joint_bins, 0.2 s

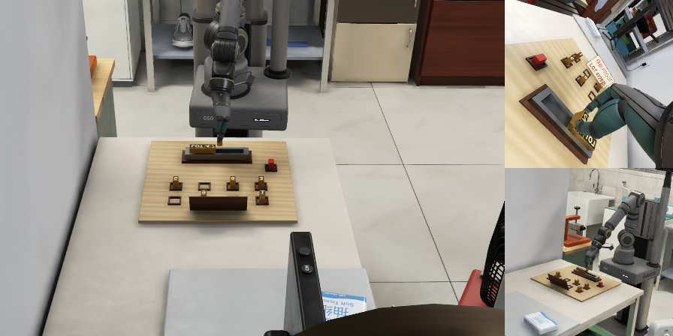R joints 46 -10 47 141 8 8 -10, 413 6 81, 1 -14 -99, 100 6 0, 8, tips 13 23 104, 14 50 106, 6 37 53. Torso joints 423. Camera 1970 111 1000, -84 -1 -55, -3 100 3

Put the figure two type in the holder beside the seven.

139 131 139 130 122 120 134 0 128 128 128 128 128 128 128 128 128 128
